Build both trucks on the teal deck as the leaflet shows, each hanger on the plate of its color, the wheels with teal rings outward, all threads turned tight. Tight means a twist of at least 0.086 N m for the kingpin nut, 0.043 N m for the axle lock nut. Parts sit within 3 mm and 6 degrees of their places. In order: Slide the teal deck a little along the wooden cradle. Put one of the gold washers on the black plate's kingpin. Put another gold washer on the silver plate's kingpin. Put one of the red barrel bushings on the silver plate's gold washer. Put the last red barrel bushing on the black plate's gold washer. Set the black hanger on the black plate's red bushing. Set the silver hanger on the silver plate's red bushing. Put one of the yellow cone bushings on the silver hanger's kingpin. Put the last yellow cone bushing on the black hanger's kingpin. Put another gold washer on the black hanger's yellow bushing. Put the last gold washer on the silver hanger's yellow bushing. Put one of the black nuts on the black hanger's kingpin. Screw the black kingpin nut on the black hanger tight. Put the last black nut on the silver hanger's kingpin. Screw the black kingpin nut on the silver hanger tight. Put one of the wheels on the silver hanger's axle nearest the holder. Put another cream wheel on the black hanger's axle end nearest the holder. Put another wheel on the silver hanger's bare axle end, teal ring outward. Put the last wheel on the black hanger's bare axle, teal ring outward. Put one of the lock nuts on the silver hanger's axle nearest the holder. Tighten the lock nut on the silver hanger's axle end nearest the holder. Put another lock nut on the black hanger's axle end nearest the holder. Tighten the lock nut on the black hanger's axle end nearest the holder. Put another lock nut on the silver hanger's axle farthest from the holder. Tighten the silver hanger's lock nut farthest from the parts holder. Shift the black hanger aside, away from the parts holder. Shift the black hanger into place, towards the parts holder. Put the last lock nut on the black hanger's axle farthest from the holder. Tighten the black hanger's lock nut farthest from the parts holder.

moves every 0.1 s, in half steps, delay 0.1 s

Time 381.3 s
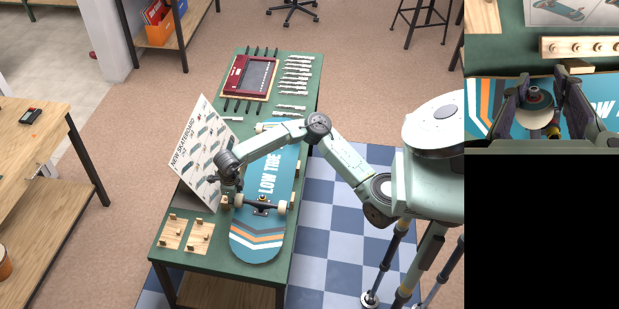C546 R481817489503599511525489596038e559764523

R500504500466500510500
R500534500491500501500
R499542498520500494500
R501536502537500491500
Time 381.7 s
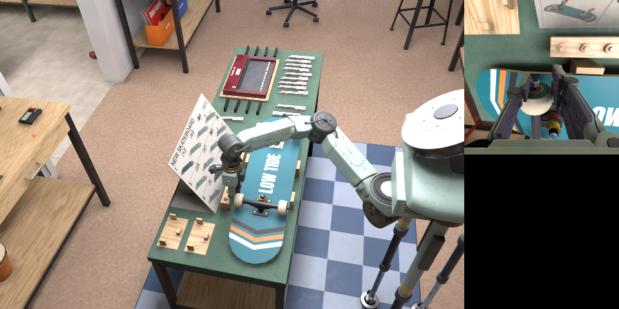C546 R481814488497600490525510596032e564769529

R500518504539500490507
R502504503526500493500
R500496500506500498500
R499470498486500504500
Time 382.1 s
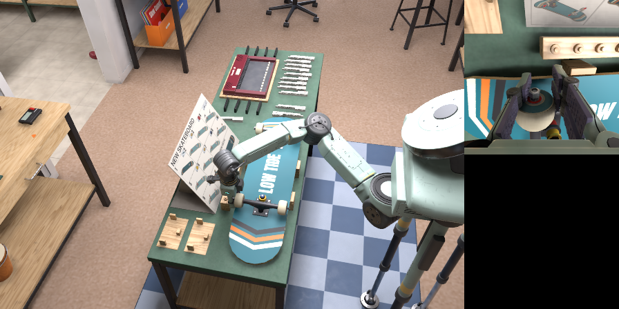C546 R481819489504599514524486596035e558763523

R498446497469500508490
R499464498461500510500
R500504500466500510500
R500536500492500503500
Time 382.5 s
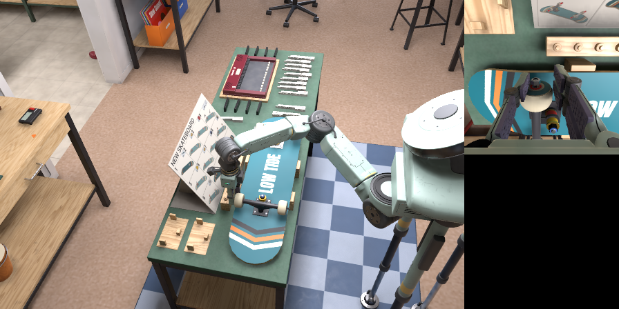C546 R481811488499600497524504597034e563765527

R499544498520500494500
R500534500537500488500
R502516503539500490507
R501504502525500494500
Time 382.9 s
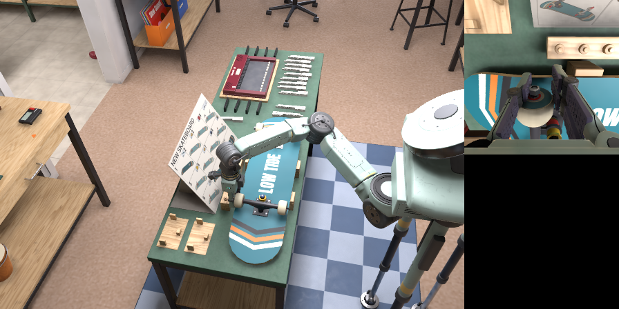C546 R481818489501600503524497597031e561766526

R500496500
R498470501486502504500
R498446497469500508490
R499462498461500510500
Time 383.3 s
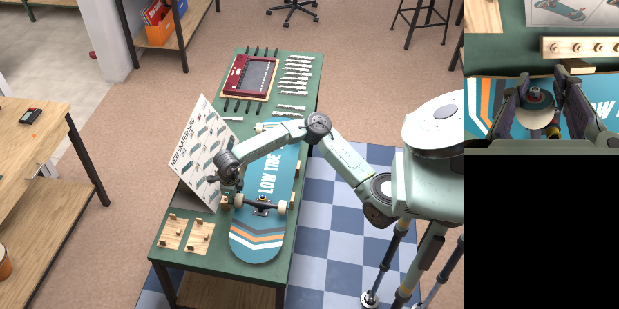C546 R481817489503599510524489596038e559763523

R500502500466500510500
R500536500492500503500
R501546497520500494500
R500532500536500489500
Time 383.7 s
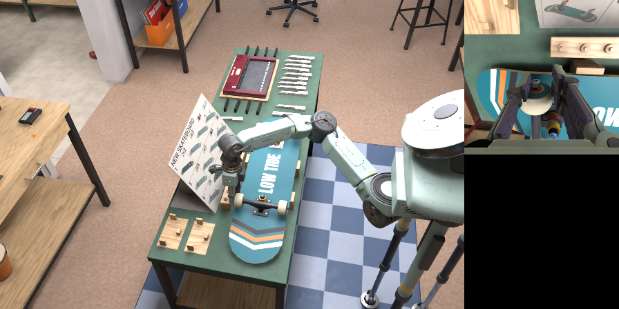C546 R481814489497600491524510597031e565768529

R502516503539500490507
R501504502525500494500
R500498500
R497470499486502504500
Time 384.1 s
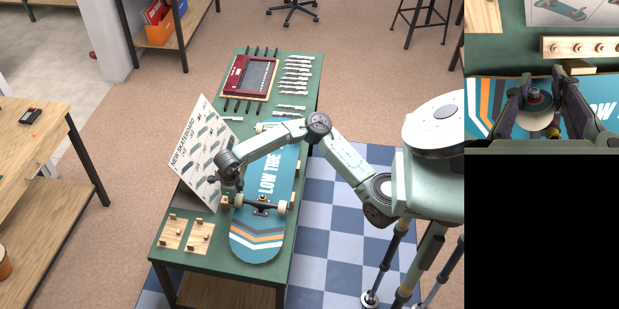C546 R481819489503599513524486596035e559763523

R498444497472500508500
R499452498475500506500
R499480498
hold
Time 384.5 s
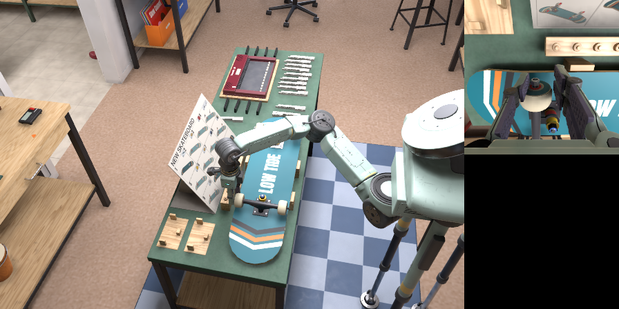C546 R481811489500600501524499597038e562763525

hold
R501510502486500504490
R501524502474500507500
R501538502492500503500
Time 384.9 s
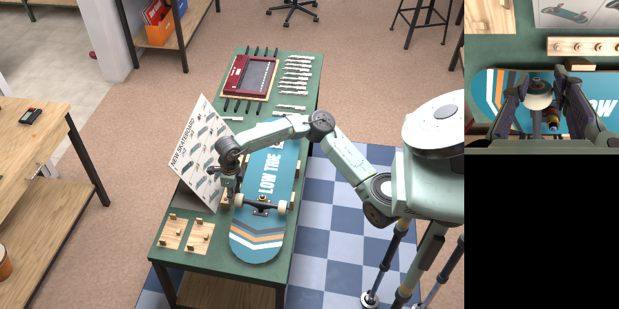C546 R481811488499600497524503597037e563764526

R501542497520500494500
R500534500539500490500
R502516503537500491506
R501502502523500495500
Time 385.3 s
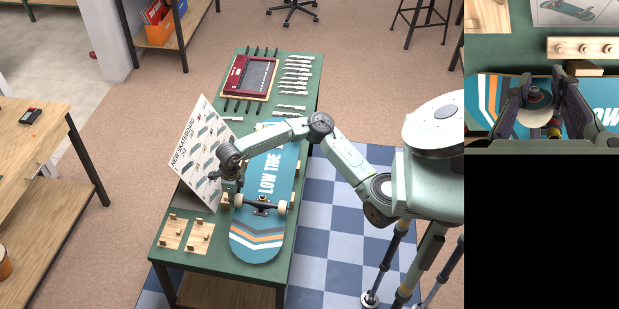C546 R481819489501600504524496597030e561765526

R500494500
R497470499488502503500
R498446497469500508490
R499462498460500511500e533532538
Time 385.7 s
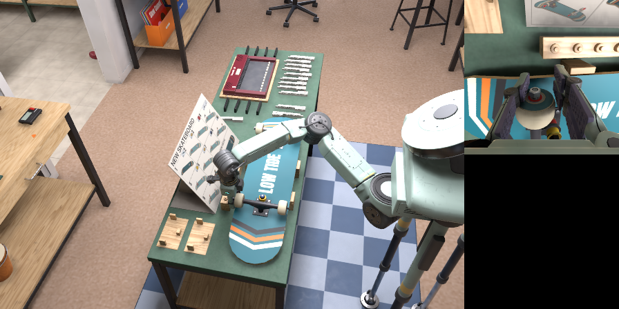C546 R481817488503599511524489596038e559763523

R500502500465500508500
R500536500491500501500
R499544498520500494500
R500534500539500490500
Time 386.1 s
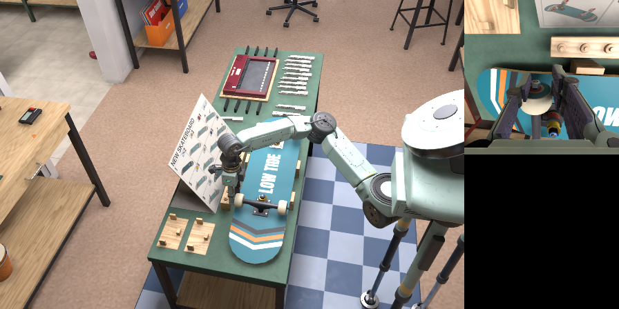C546 R481814488498599490524510596031e564769529

R502516503539500490507
R501506502526500496500
R500496500507502500500
R499468498486502504500
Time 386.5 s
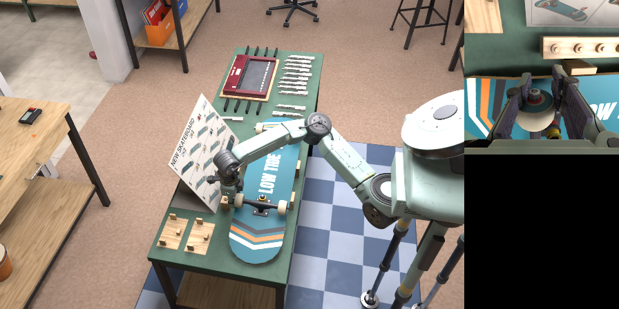C546 R481819489503599513524486596035e559764523

R498446497469500508490
R499464498461500510500
R500504500467500507500
R499534498491500501500
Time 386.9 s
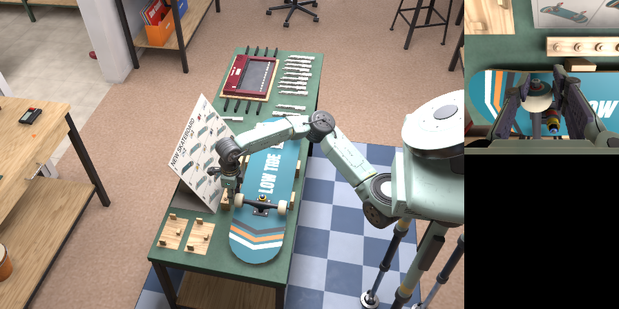C546 R481811488499600497525503597033e563765526

R499544498520500494500
R500534500537500491500
R502516503539500490510
R501504502525500494507
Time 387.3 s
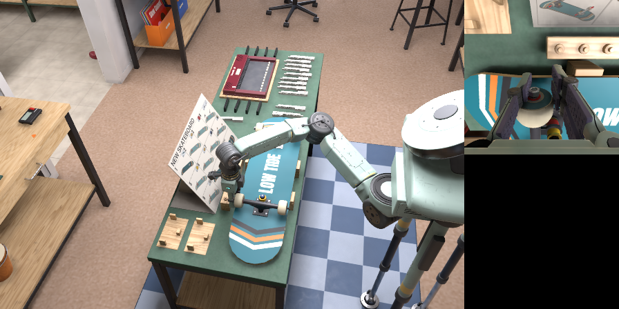C546 R481818488501600503525496597031e561766526

R500496500507500500500
R500470500486500504500
R498446497469500508490
R499462498461500510500
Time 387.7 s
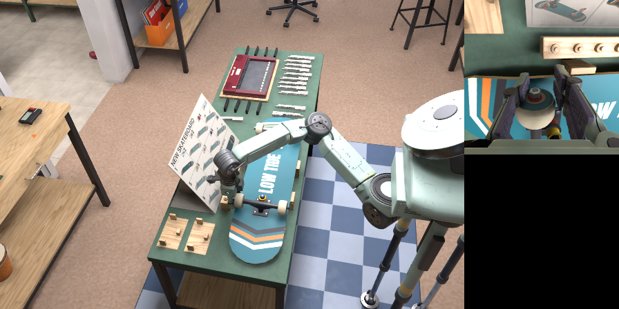C546 R481817488502599510524489596038e560763523

R500502500465500508500
R499536498491500501500
R501548497522500493500
R501534502539500490500
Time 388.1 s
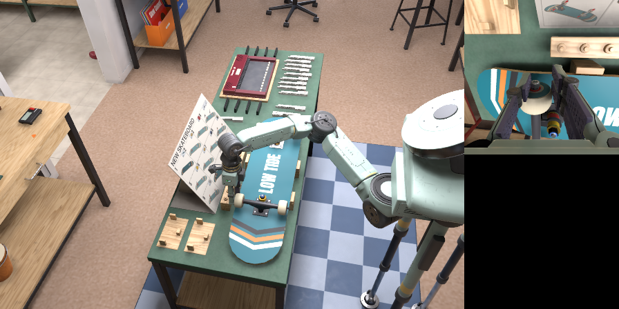C546 R481814488497599490524510596031e564768529

R502516503539500490510
R501504502525502494507
R499498498506500498500
R497470499486500504500
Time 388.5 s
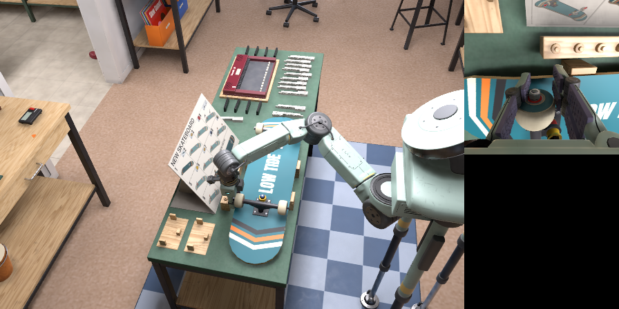C546 R481819488504599514524486596037e559763522

R498446497470500509490
R499462498461502510500
R500504500465500508500
R499536498491500501500
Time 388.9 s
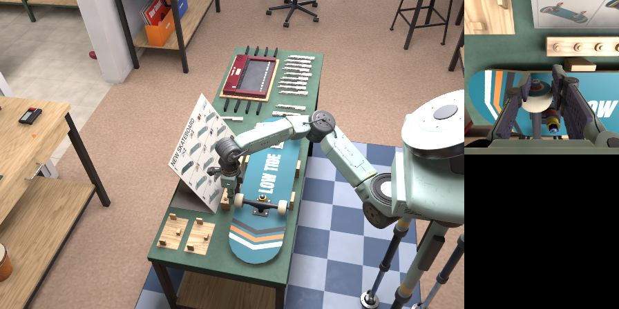C546 R481811488499600497525503597031e563764526

R501546497520500494500
R502536499539500490500
R502516503539500490510
R501504502525500494507
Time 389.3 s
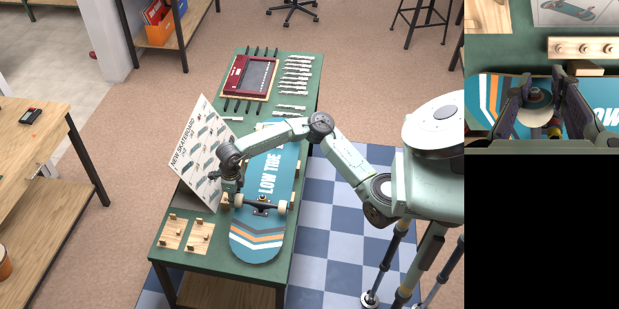C546 R481818488501600503525496597031e561765525

R500498500506500498500
R497470499486500504500
R498446497470500509490
R499462498461500510500
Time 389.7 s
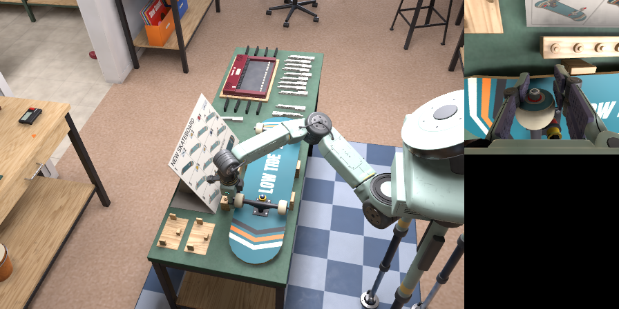C546 R481817488503599510524489596038e559763523

R500502500465500508500
R499534498491500501500
R499546498522500493500
R501536502537500491500
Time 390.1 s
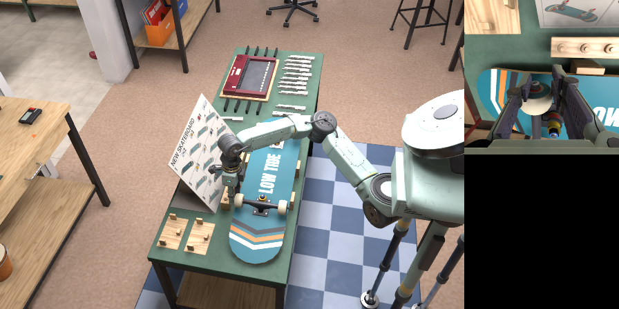C546 R481814488497600490524510596032e564767528

R502516503537500491510
R502504503525502494507
R500496500
R497470499488500503500
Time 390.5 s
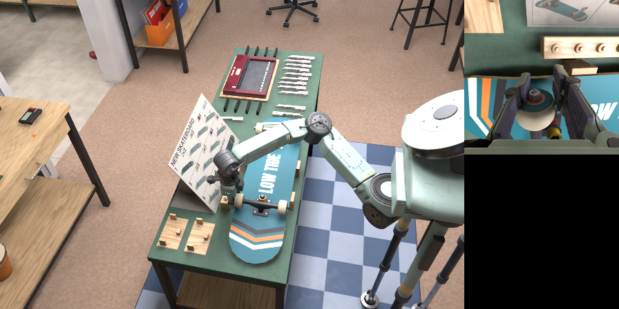C546 R481819488504599513524487596039e559763522

R497444495472498508500
R499454498477500508500
R500482500
R499500498
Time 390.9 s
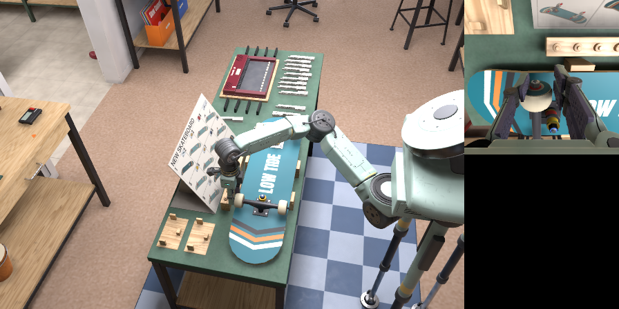C546 R481811488500600501525499597038e562762525

hold
hold
hold
R500510500483500503490
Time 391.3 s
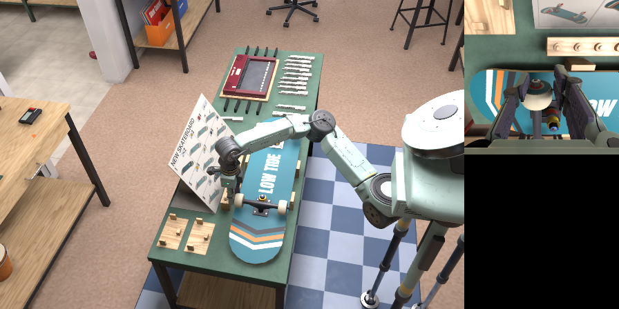C546 R480811488500600500525500597038e562762525

R501522502473502505500
R502538503491502501500
R501542497520500494500e481502488
R502532499537500491500
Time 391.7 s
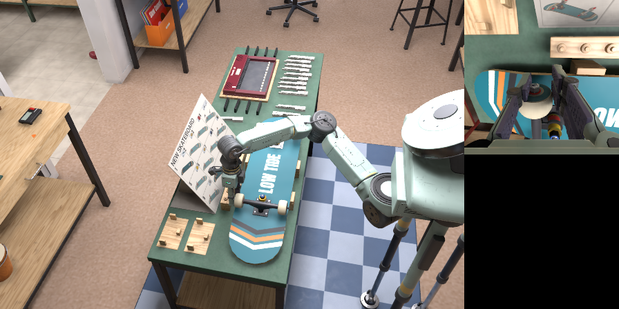C546 R481816488498600493525507597032e564767528

R502516503539500490506
R502504503525500494500
R500498500
R498470501488502503500
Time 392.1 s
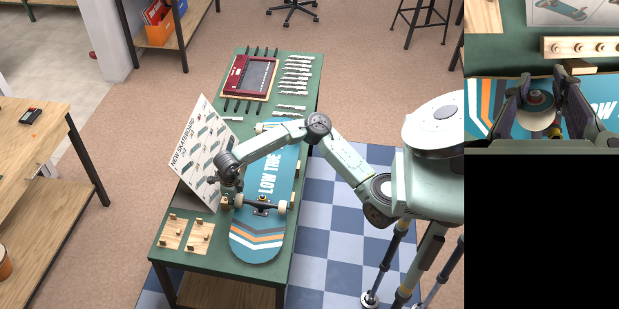C546 R481819488504599514525486596037e559763523

R498444497469502508490
R499464498461500510500
R500502500464500511500
R500536500492500503500
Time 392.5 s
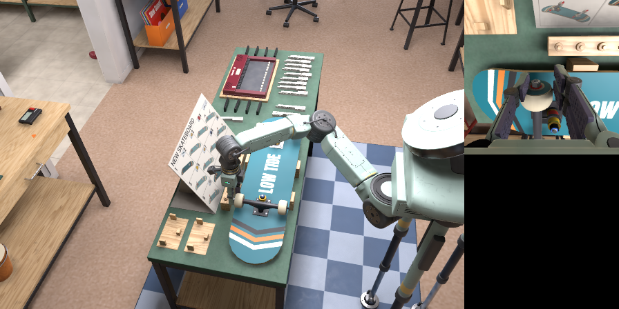C546 R481812488498600494525507597038e563764526

R499542498520500494500
R501528497537500491500
R501512502539500490510
R502502503525500494506
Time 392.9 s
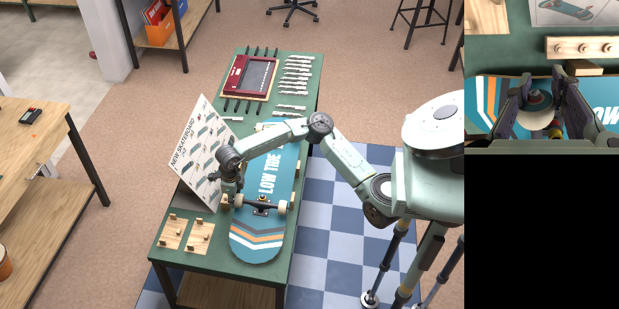C546 R481819488501600507525493596031e561765526

R500498500508500497500
R500470500486500504500
R498446497469500508490
R499462498461500510500
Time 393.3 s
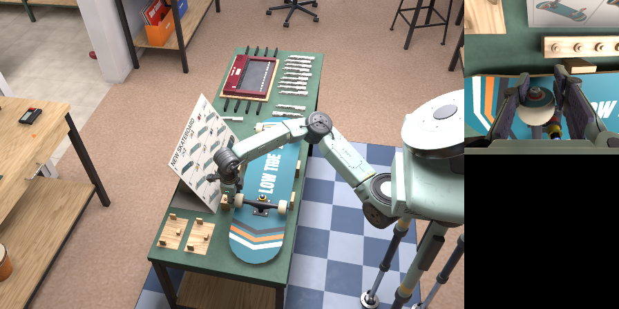C546 R481815488502600507525493597037e559763523

R499504498466500510500
R499534498489500502500
R499542498520500494500
R501534502539500490500
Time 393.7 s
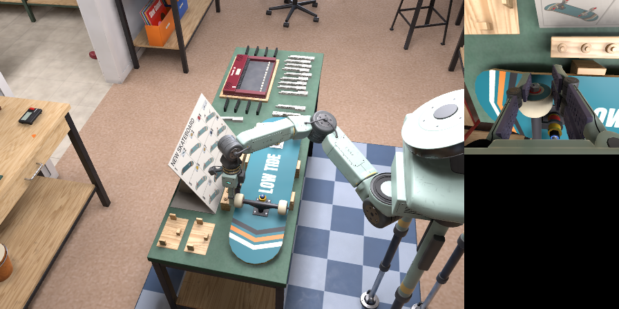C546 R481815488498600492525508597032e565768529

R502516503539502490507
R501506502525502494500
R500498500508500497500
R499468498486500504500
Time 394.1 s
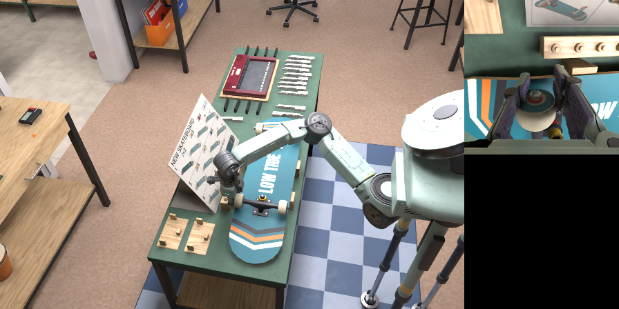C546 R481819488504599514525486596038e559763522

R498442497472500508500
R499452498478500507500
hold
hold
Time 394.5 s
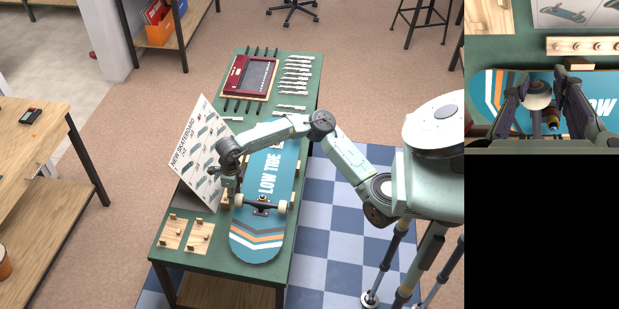C546 R481810488500600501525500597038e562762525

hold
R500502500485500502500
R500506500473500505500
R500508504468500509500
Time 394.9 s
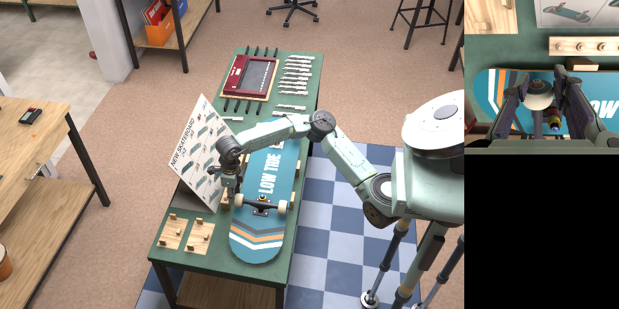C546 R481811488499600494525506597038e563764526

R501506502468500509500
R501504502468500509500
R501504502468500509500
R501506502468500509500
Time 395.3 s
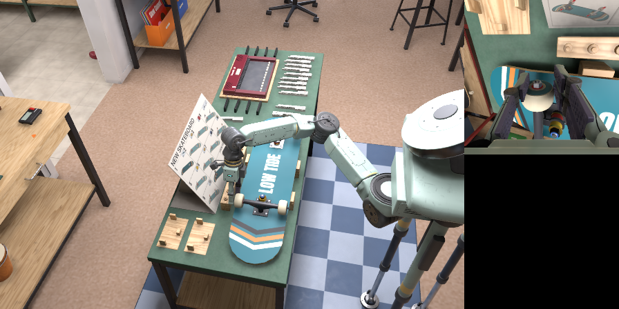C546 R481812488492596471524530593038e568773533

R501506502469500508500
R501506502467498507500
R501504502469498508500
R501504502480500506500
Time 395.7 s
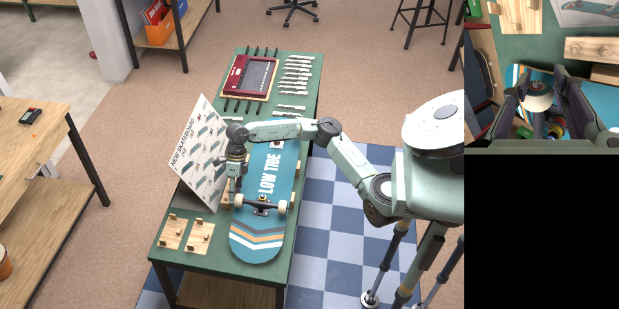C546 R481813489488586450521552583038e573783538

R500502500494500502485
R500504496
R498506497503500498500
R498502497514500496500
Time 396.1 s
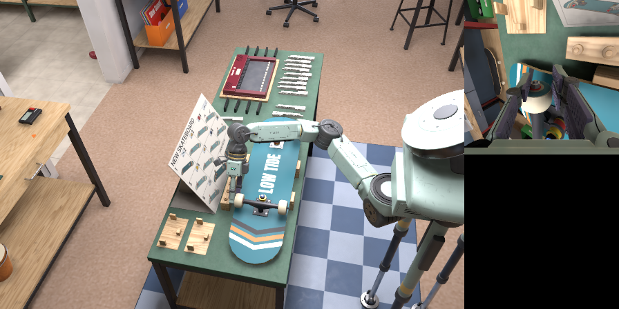C546 R481814489486583446520556580032e575788539

R498500497529500493500
R500500496537500491500
R500502496539502490500
R500500496539502490500
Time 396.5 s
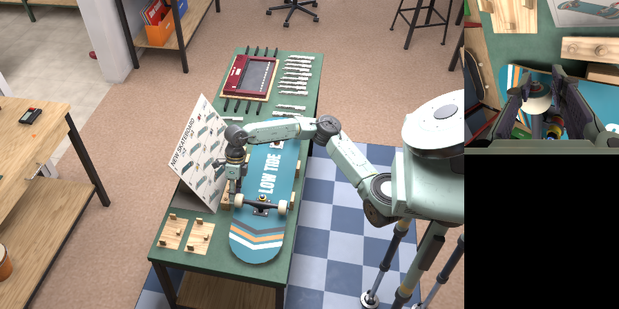C546 R481814488491592463522538590031e572780536

R498498497537502491500
R499498498522502493500
R499498498
hold
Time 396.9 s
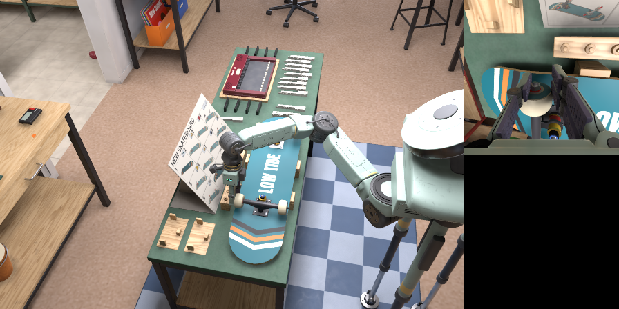C546 R481814488496598482523518596031e567770531

R499498498500502500510
R499498498500502500507
hold
hold
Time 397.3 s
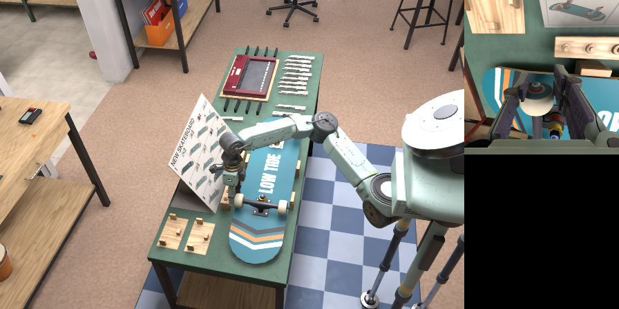C546 R481814488495598482524518595038e566770531

hold
hold
R501494502506498498500
R501488502511498498500
R500488500
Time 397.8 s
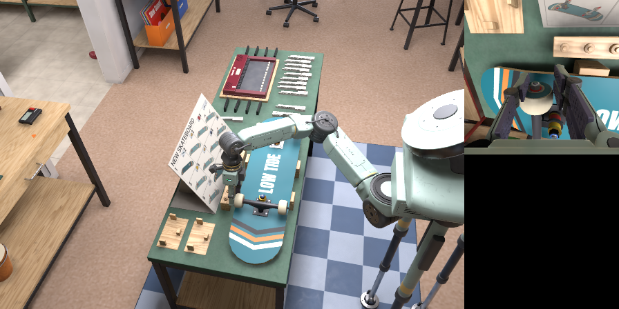C546 R481813488496599485524516596038e566769530

R500498500503500498485
R500504500
R499506498502500499500
R499504498515500498500
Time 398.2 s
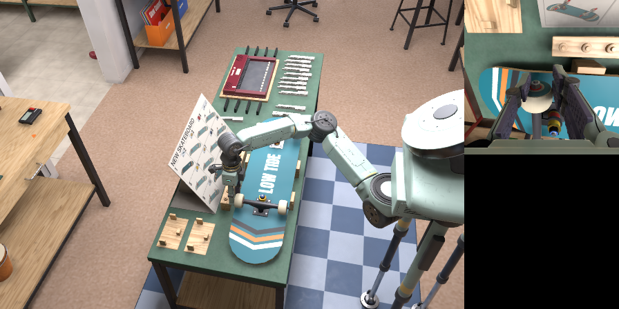C546 R481813488497599488524513596031e565767529

R500502496529500493500
R500500496537500491500
R500500496537502491500
R500502496537502491500
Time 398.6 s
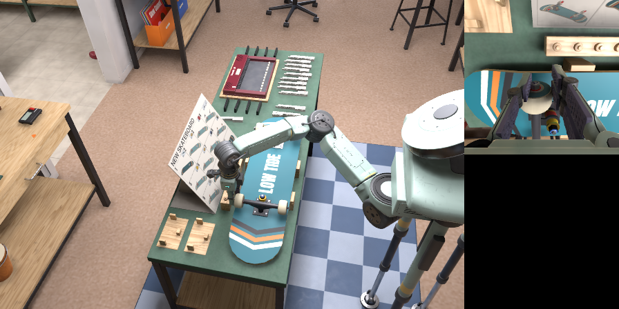C546 R481813488502600508523492597030e561762524

R500502496535502492500
R499504498523500495500
hold
R500504500500502500500
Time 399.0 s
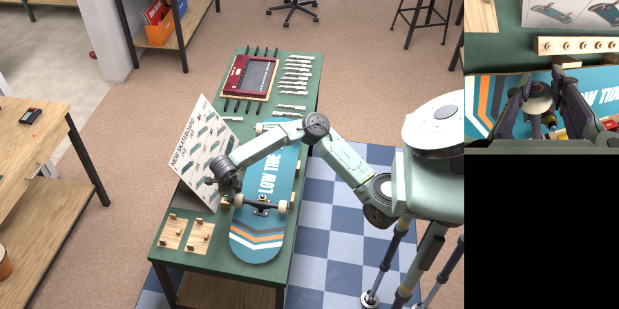C546 R481812487507596528522471593030e555756515

R500504500500502500510
R500504500500502500508
R500504500
hold
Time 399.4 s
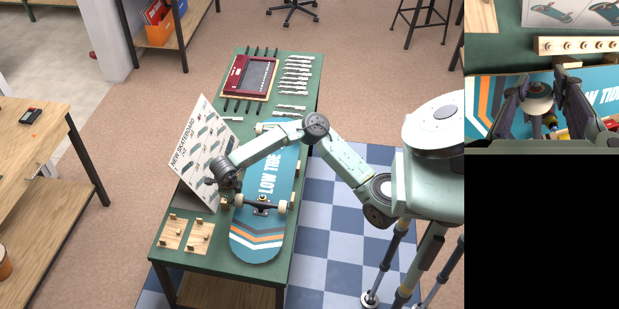C546 R481813487507596528523472593038e555756515

hold
hold
hold
hold
R500502500486500504500
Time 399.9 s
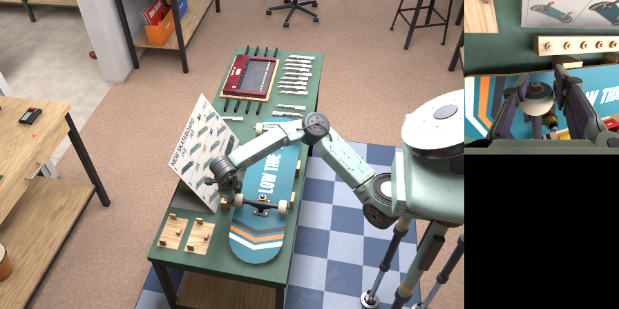C546 R481813487507596527523472593038e555757515

R500502500471500507500
R502502503465500508500
R499502503463500509500
R498504501463500509500
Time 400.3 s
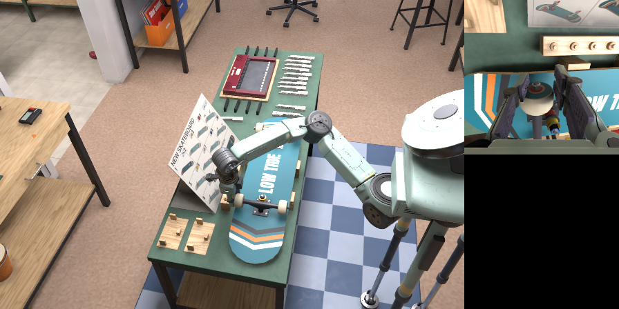C546 R481813488503599512524488596039e559760521

R501504502463500509500
R501502502465500508500
R501502502466500510500
R499502503466500510500
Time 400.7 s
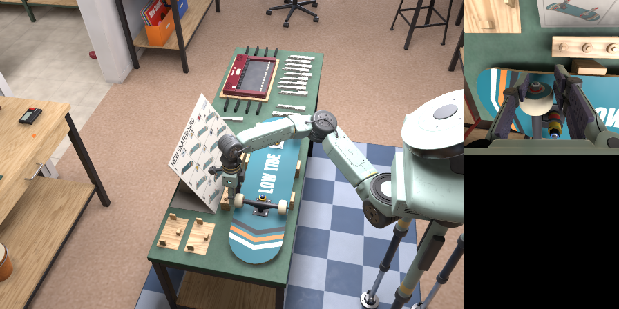C546 R481814488497599486524515596039e566768530

R501502502463500509500
R499500503463500509500
R499502503465500508500
R501502502465500508500
